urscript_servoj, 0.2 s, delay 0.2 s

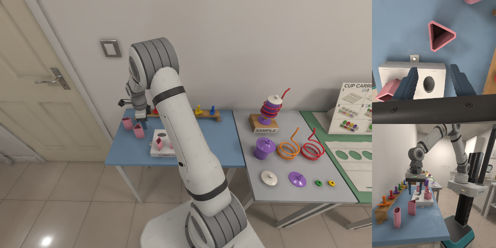R joints -7 41 95 0 44 116, 629 68 122, 0 -1 -100, 95 -32 0, 51. Torso joints 518. Base. Head -25 48. Camera -4 117 768, 61 -28 -74, -42 -91 0
servoj([-0.1215, 0.7120, 1.6628, -0.0071, 0.7714, 2.0199])
rq_move(136)
set_torso([0.518])
set_base([0.000, 0.000, 0.0000])
set_head([-0.4305, 0.8294])

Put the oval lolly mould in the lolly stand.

servoj([-0.1942, 0.8998, 1.2842, -0.0047, 0.9567, 2.0240])
set_base([0.000, 0.000, 0.0001])
set_head([-0.4283, 0.8294])
